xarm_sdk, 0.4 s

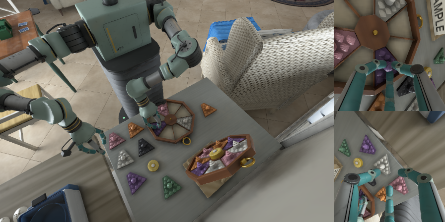R 452 -352 133, 36 9 -93, -89 -24 -38, 46, tips 0 -31 146, 26 15 146, -27 16 147. L 453 -65 37, 49 11 -86, 84 20 50, 15, tips 0 14 146, 15 -8 146, -15 -7 146. Base. Camera 792 -199 763, -45 26 -85, 55 83 -3
right.set_servo_cartesian([452.1, -351.9, 133.3, -157.9, -0.1, -75.1])
right.set_gripper_position(275)
right.move_thumb(0.0, -31.4, 146.5)
right.move_index(26.4, 15.1, 146.5)
right.move_middle(-26.9, 15.6, 146.7)
left.set_servo_cartesian([453.4, -65.3, 36.8, 149.7, 0.2, 103.1])
left.set_gripper_position(91)
left.move_thumb(0.0, 14.0, 146.0)
left.move_index(14.6, -7.7, 145.6)
left.move_middle(-14.5, -7.1, 146.0)
base.move(0.0, 0.0, 0.0)

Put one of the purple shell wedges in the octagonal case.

right.set_servo_cartesian([452.1, -352.0, 133.2, -157.9, -0.2, -75.1])
right.set_gripper_position(278)
right.move_thumb(0.0, -30.8, 146.3)
right.move_index(26.7, 15.2, 146.6)
right.move_middle(-27.4, 16.1, 146.6)
left.set_servo_cartesian([453.4, -64.7, 54.1, 149.8, 0.1, 103.1])
left.set_gripper_position(139)
left.move_thumb(0.0, 19.2, 145.6)
left.move_index(19.1, -10.6, 145.7)
left.move_middle(-18.8, -9.2, 145.8)
base.move(0.0, -0.1, 0.0)
